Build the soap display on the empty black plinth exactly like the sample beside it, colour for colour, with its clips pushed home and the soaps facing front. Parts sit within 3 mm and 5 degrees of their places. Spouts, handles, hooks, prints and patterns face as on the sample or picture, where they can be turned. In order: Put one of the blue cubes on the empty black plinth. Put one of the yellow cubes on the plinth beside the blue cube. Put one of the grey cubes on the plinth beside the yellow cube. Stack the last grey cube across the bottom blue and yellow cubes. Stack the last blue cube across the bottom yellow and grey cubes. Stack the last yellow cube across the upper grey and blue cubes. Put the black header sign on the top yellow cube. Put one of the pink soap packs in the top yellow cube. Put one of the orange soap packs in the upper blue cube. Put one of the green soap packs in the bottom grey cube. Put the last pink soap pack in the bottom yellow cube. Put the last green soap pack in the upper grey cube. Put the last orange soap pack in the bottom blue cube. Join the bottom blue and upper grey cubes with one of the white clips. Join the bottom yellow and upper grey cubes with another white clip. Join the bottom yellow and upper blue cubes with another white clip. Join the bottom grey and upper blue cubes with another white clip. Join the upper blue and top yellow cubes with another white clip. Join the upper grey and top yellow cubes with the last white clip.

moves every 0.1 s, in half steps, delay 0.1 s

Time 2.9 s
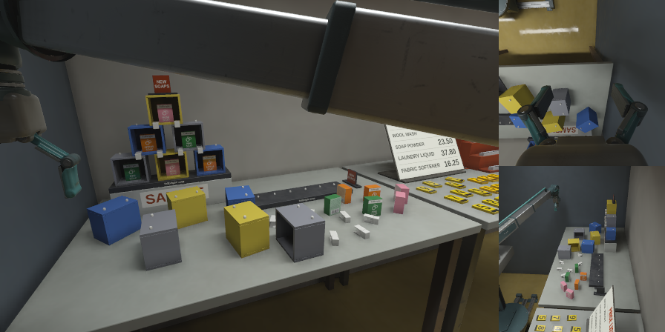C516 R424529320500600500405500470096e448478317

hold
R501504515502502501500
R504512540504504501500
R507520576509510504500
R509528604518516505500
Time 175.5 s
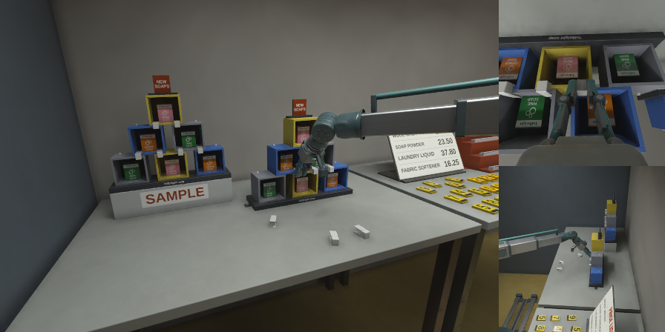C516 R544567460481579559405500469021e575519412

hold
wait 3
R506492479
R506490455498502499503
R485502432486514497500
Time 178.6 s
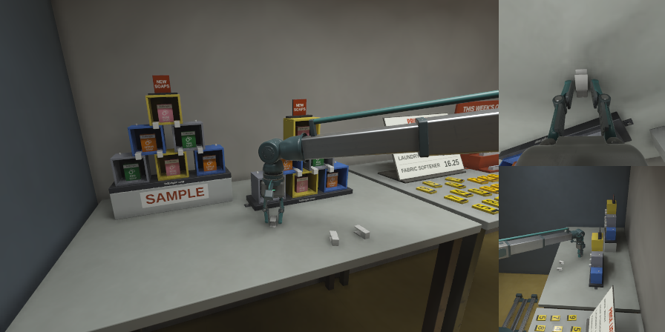C516 R515595425500600500402500519030e537534413

hold
hold
hold
hold
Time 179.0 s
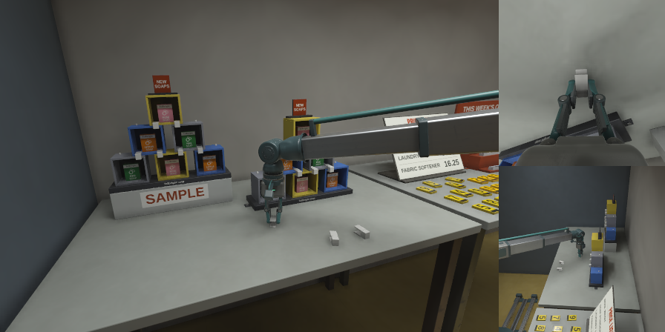C516 R515595425500600500402500519017e537534413

R500500500500500500493
R500500500500500500504
hold
hold
hold
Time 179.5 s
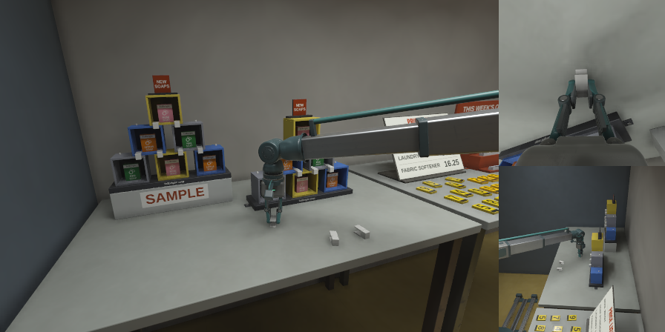C516 R515595425500600500402500519017e537534413

hold
R501476503500506500500
R506458507500514500500
R517460517500534500500
R530478527500554500500
R542496531500568500500
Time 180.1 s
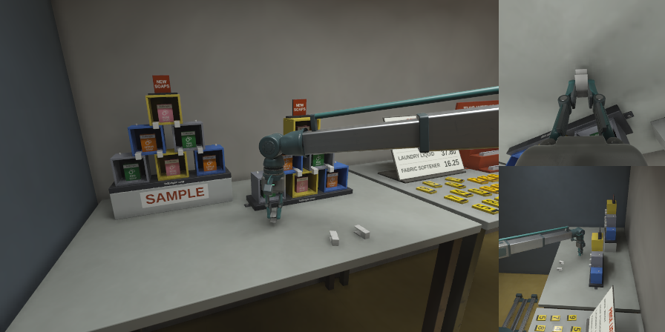C516 R516591426500600500404500526017e538530414

R549502529500576500500
R554504527500578500500
R555502525500578500500
R557502524500578500500
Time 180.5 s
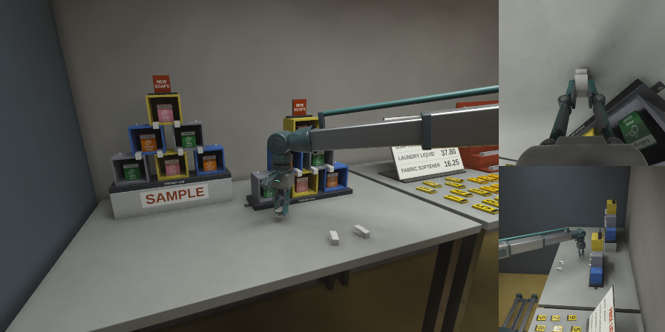C516 R524590431500600500422500563017e545530418

R559500525500578500500
R560498523500578500500
R561494526500578500500
R561488530500578500500
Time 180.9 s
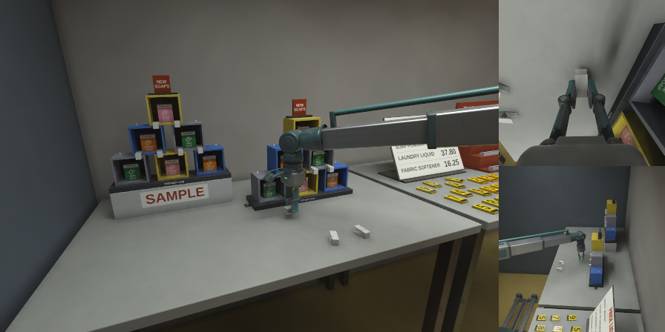C516 R533590435500600500457500590017e554530421

R561486532500574500500
R548502527500558500500
R533520519500540500500
R517526511500522500500
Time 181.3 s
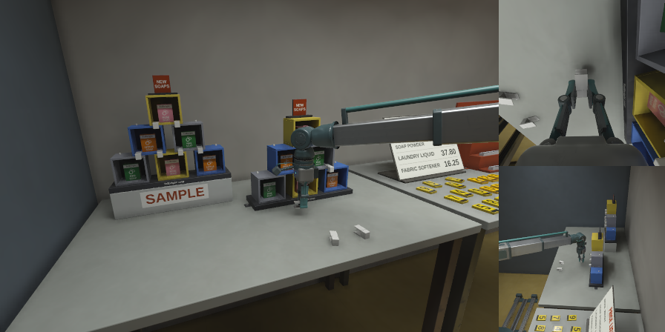C516 R543589440500600500498500600017e563528425

hold
hold
hold
hold
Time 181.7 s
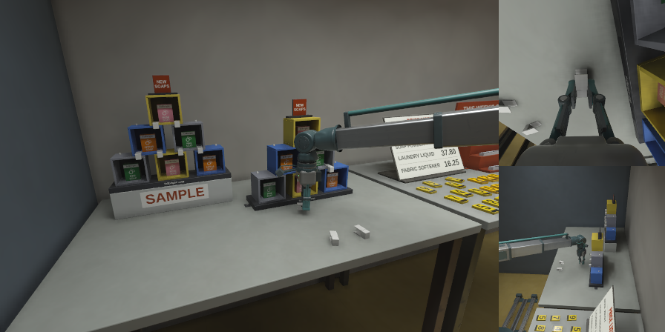C516 R545592441500600500507500600017e565531426

R500508500
R500516500
R500522500
R500520500
R500514500
